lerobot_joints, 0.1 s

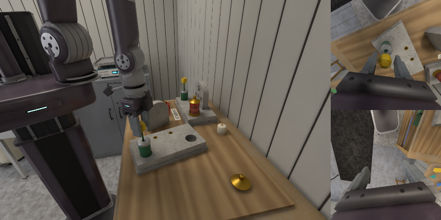R joints -24 7 5 124 0 44 24, 345 -56 348, 0 0 -100, 0 100 0, 94. L joints 40 8 45 128 3 -1 -6, 220 327 166, 0 0 -100, -61 79 0, 47. Torso joints 834. Base. Camera 635 205 460, -78 41 -48, 50 87 -7
{"right_j1.pos": -24.1, "right_j2.pos": 7.4, "right_j3.pos": 4.8, "right_j4.pos": 123.7, "right_j5.pos": 0.2, "right_j6.pos": 43.7, "right_j7.pos": 24.0, "right_grip.pos": 100, "left_j1.pos": 40.4, "left_j2.pos": 7.8, "left_j3.pos": 44.8, "left_j4.pos": 128.1, "left_j5.pos": 3.1, "left_j6.pos": -1.0, "left_j7.pos": -5.9, "left_grip.pos": 50, "t1.pos": 834.4, "forward.pos": 0.0, "left.pos": 0.0, "turn_left.pos": 0.0}

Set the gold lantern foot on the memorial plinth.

{"right_j1.pos": -24.1, "right_j2.pos": 7.4, "right_j3.pos": 4.8, "right_j4.pos": 123.8, "right_j5.pos": 0.2, "right_j6.pos": 43.7, "right_j7.pos": 24.0, "right_grip.pos": 100, "left_j1.pos": 40.5, "left_j2.pos": 7.3, "left_j3.pos": 42.2, "left_j4.pos": 130.1, "left_j5.pos": 2.3, "left_j6.pos": 0.1, "left_j7.pos": -5.2, "left_grip.pos": 50, "t1.pos": 834.5, "forward.pos": -0.1, "left.pos": 0.0, "turn_left.pos": 0.0}
